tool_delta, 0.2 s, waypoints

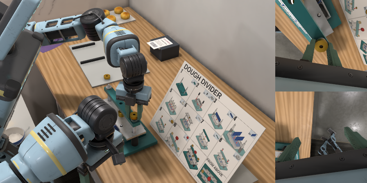R -97 731 593, 0 100 0, -65 0 -76, 110. L -20 805 908, 0 100 0, 95 0 -30, 29. Base. Camera 1789, -1 61 79, 100 1 0

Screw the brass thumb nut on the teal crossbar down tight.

R500500500 L500500501500500553471 B500500500
